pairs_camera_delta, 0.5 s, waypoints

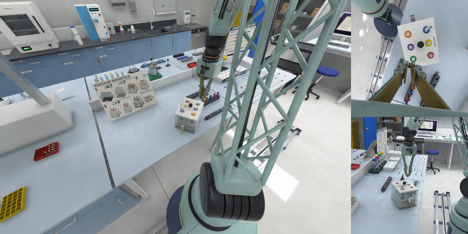R 186 -145 803, 0 69 73, -72 -51 47, 11. Base. Head -33 48. Camera 727, 0 -67 -74

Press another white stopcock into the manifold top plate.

position x=-71 y=+1 z=-17 rotation rx=-0.2 ry=+26.4 rz=+32.1 grip=-11 | base forward=+0 left=+0 turn_left=+0.0
